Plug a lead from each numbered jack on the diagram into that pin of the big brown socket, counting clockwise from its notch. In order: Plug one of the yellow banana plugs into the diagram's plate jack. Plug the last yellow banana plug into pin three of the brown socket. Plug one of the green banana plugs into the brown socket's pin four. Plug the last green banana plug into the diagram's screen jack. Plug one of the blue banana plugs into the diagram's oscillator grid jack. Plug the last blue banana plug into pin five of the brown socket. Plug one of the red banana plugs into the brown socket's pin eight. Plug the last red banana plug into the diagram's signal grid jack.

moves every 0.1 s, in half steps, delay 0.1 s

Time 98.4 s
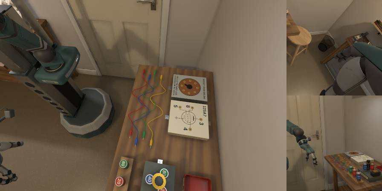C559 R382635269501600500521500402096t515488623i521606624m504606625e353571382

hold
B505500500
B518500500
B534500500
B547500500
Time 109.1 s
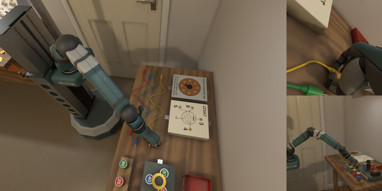C559 R502690295494599485584497446000t518536605i519555608m507544568e423595368

R506456503502506495500t502517491i504480486m500500497
R516444505505512488500
R530438509508518482500m500500497
R542436511510522476500
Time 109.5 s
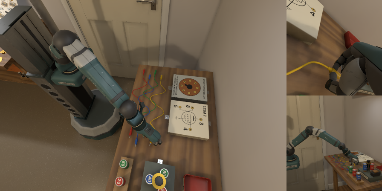C559 R505680296500599488580493441000t518536605i519555608m507544566e422592370

R550436514513522473500
R554440516513522473500i504480485m500501498
R557444517514522472500
R558448519514522472500
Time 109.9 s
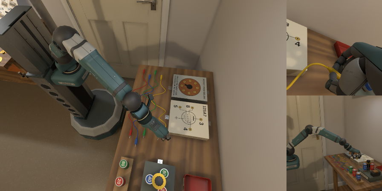C559 R516667299518598496567485428000t518536605i519555608m507544563e422590374

R561452520516520471500
R565454520516520471500
R568460520516518471500
R569464522518516470500
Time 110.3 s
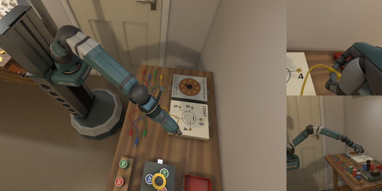C559 R531657304538592504552482416000t518536605i519555608m507545563e425591376

R570470521518516470500
R573480522520516469500
R576494523521514471500
R574510524521512471500
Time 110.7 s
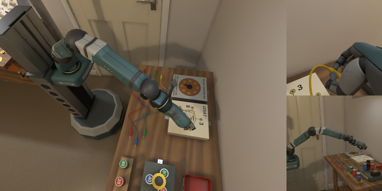C559 R547651309558581510538485409000t518536605i519555608m507545563e430596376

R566532521521514471500
R557548517523514472500
R543562513523514472500
R531570511522514473500t502517492i505480484
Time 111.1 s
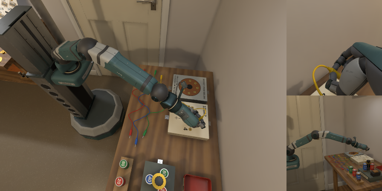C559 R561658313574565516526494404000t518536605i519555608m507545563e438606376

R517564507517512477500
R511552503514508484500
R505528502508506489500
hold
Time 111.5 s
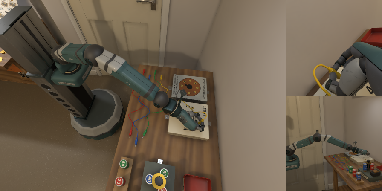C559 R565670314584551517518503402000t518535605i519555608m507545563e442614376

R497500499500500500500
hold
R501500502
R514508518500496500500
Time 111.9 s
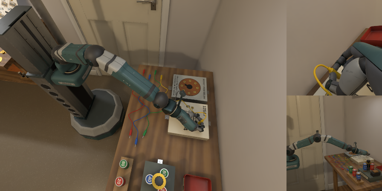C559 R565670314585550517518503402000t518535605i519555608m507545562e442615375

R527518533500494500500
R529520537500494500500t503520488i505480486
R521514532500494500500
R516510526
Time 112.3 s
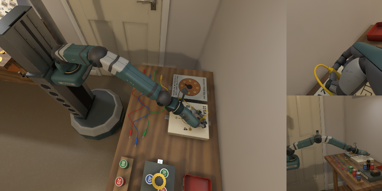C559 R570673321584550520521503402000t518535605i519555608m507545562e445618377

R516510521500496500500
R512510510
R505510502
R503508496
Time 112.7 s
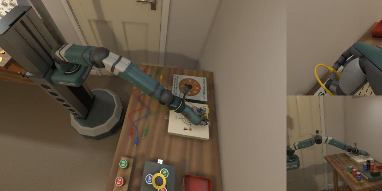C559 R573676324584550522523503403000t518536605i519555608m507545562e446621378

R502506499
R499508498
R497508499
R493506499
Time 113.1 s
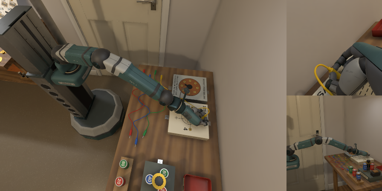C559 R573676324584550521523503403000t518536605i519555608m507545562e447622378

R490508498501500502500
R486508496499498507500
R486508496497496515500
R486508494497496520500
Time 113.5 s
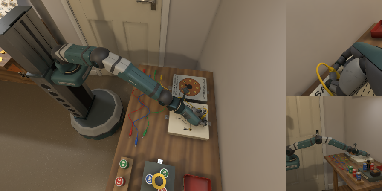C559 R571676323582553521524502403000t518536605i519555609m507545562e446621378

R484510495497494520500t502520488i505478483
R486510496495494521500
R489506497497494520500
R492506498498496513500
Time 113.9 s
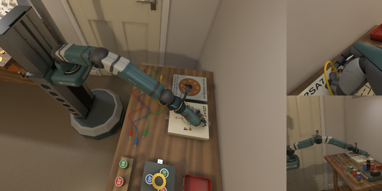C559 R570677323573564523528502404000t518536605i519555610m507545562e446620378

hold
hold
hold
hold
hold
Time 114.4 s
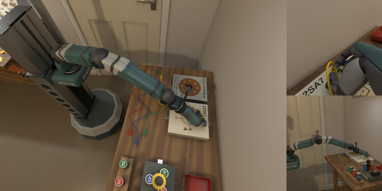C559 R569677323571566523529502404000t518536605i519556610m507545562e446621377

hold
R492506498
hold
hold
hold
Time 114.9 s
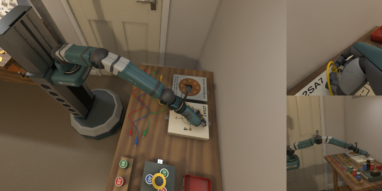C559 R569677323571566523529502404000t518536605i519556610m507545562e446621377

R497510499502502499500
R502512499503502496500t503523485i506475479
R503514501t503524484
R503518501i506475478
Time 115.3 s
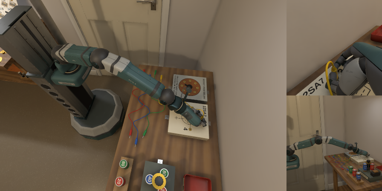C559 R570677323573565523528502404000t518536605i519555610m507545562e446622377

R499520503
R495520503i506475479
R494524501
R493526499
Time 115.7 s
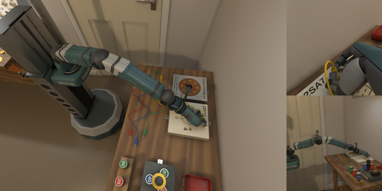C559 R570678323573564523528502404000t518536605i519555609m507545562e446622377

R495526496503502501500
R495524496
R498528496
R500530500502500504500
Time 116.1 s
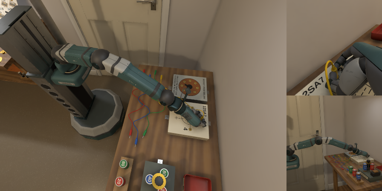C559 R570679323574564523528502404000t519536605i519555609m507545562e447623377

R501530502
R500530504
R498530505
R496530505
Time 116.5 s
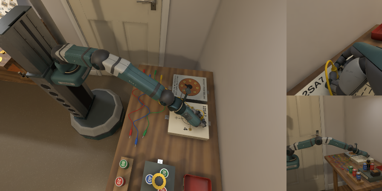C559 R570679323574564523528502404000t519536604i519555609m507545562e447623377

R495530503
R494530501
R496530500
hold
hold
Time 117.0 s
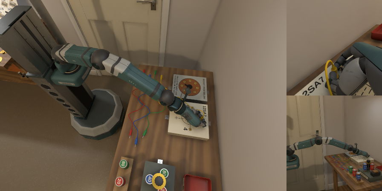C559 R570679323574564523528502404000t519536604i519555609m507545562e447623377

R500520500502500504500t502523486i505475480
R502510499t501514495i503484490m500500503
R499504498t498494507i498507503m500499506
R494498497t498478509i496526506m500500508
R489490497t498477508i496530505m500499505
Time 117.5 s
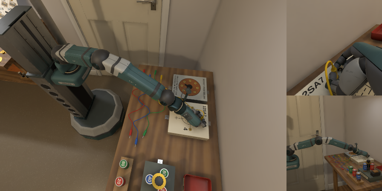C559 R570679322573565523528503404000t518535606i519556610m507544565e446623377

R486476496500500500500t496481503m500500506
R480460501497498504500t498491501i500508500
R474450507491494509500t498496500i500501500
R464438522485488515500
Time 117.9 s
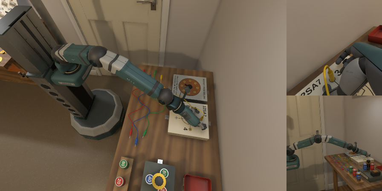C559 R567674322572566522528502404038t515511614i515585615m507543573e444617377

R455432535483482518500t500499500i500499500
R451442553482478521500t501499500
R451460565482476521500t501500500
R452478571482474521500
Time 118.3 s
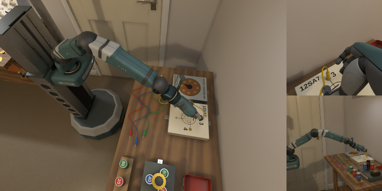C559 R556661331559578522541494409039t515510614i515584615m507544574e435596384

R454492575484474520500
R459504576483474518500
R462510577483472518500
R464516576484472517500
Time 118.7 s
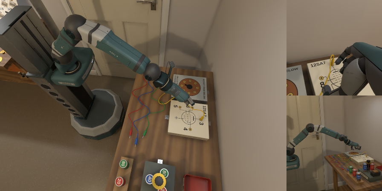C559 R547660344545587520557489418039t515510614i515584615m507544574e429587390

R465520575484472517500
R467524574483472516500
R469526573485472515500
R470528571485472515500
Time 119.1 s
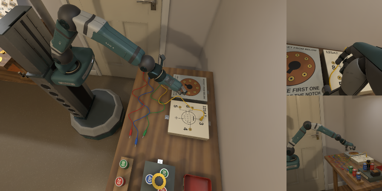C559 R538664360531594517574488434039t515510614i515584615m507544574e425581396

R472528570485470515500
R472532570485470515500
R472532570484470513500
R473532569486470512500
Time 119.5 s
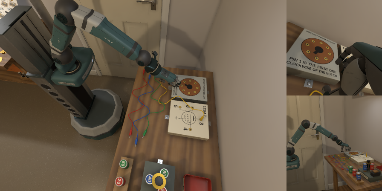C559 R531670374518598511587489452039t515510614i515584615m507544574e422578401

R472532567486470512500
R472532567486470512500
R473532564486470512500
R479526554489474508500
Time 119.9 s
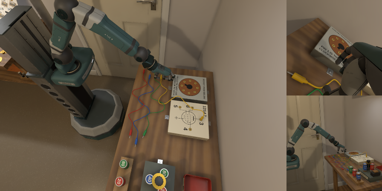C559 R525677388508600502596493474039t515510614i515584615m507544574e421576405

R483518541492482506500
R490510524496490505500
hold
R501502502500500500500
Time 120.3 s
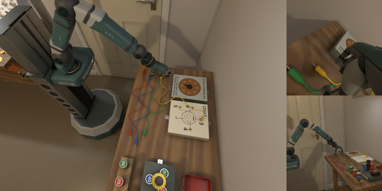C559 R521682396503600496599497489039t515510614i515584615m507544574e421576408

hold
hold
R502506504t501503496i501495493
R506512506t501505493
R506514508500500500500i501496494
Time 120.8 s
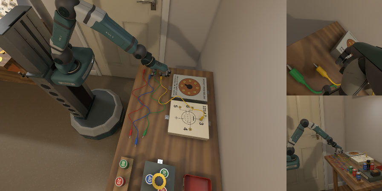C559 R521682396503600496599497489037t515511613i515582613m507544574e421576408

R506514508t500504496i500496498
R505514504500500500500t500505498i500496499
R503514501t501505499i501495500
R501512502t501505499i501495500
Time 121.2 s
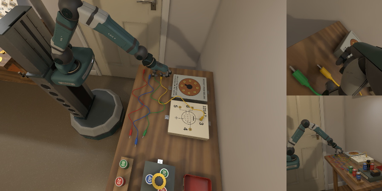C559 R522685398503600497599497490028t516517607i516576607m507544574e424578408

R500512500t501504500i501495500
R500512500i500495500
R500512500i500495500
R500512500t500501500i500495500
